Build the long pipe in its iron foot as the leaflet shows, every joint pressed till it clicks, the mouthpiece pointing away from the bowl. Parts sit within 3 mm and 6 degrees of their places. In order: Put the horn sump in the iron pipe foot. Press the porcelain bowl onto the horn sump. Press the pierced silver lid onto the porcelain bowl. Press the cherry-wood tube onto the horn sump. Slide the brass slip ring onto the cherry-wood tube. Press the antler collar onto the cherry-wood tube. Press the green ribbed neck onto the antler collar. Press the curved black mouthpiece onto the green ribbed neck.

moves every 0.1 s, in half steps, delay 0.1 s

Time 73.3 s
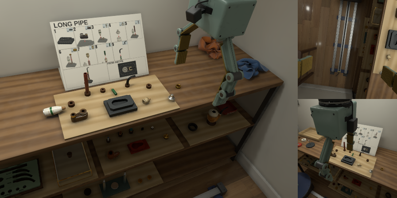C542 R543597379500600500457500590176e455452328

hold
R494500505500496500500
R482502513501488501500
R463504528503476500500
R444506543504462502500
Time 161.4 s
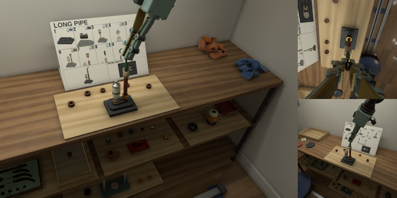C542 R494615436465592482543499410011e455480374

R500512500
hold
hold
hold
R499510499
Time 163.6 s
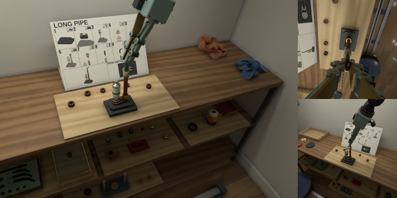C542 R494618436466592482543499410014e455481374

hold
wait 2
R500488500
R500472500
R500450500
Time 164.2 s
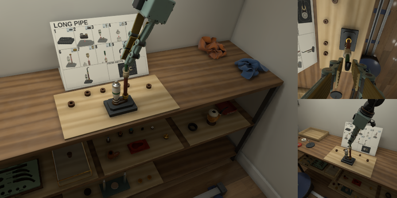C542 R494617436466592482543499410026e454480374

R501432499
R502422496500500500500
R506422489500500497512
R516442467502500493500
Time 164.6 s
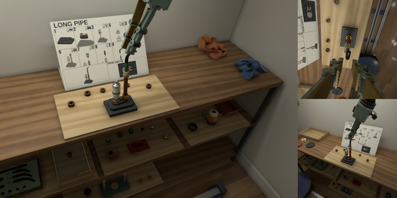C542 R494604436466593483543499410026e452475371

R525458445506500489524
R533474429508500488500
R535480428508500485517
R531486439506500486500
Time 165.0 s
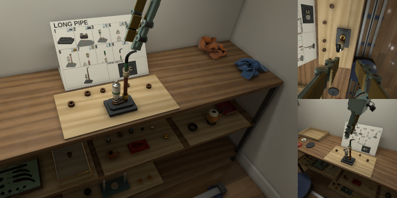C542 R498595426473595487543500410050e448464360

R524486449505500487503
R517492465502500490500
R510494478
R506498492499498496500
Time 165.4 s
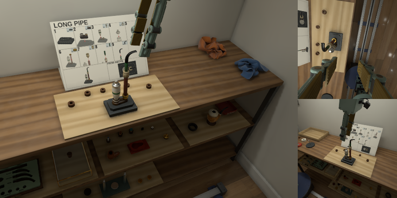C542 R504592414481598492542501409060e444455349

hold
hold
R500500500
hold
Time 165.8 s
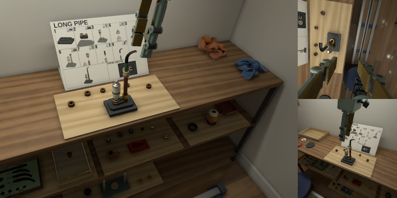C542 R504592414483598491543500410060e443454349

hold
hold
hold
hold
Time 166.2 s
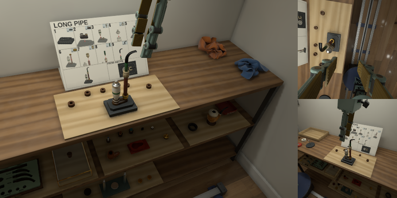C542 R504592414483598491543500410060e443454349

hold
hold
hold
hold
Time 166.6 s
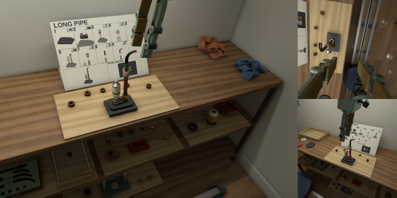C542 R504592414483598491543499410060e443454349

done
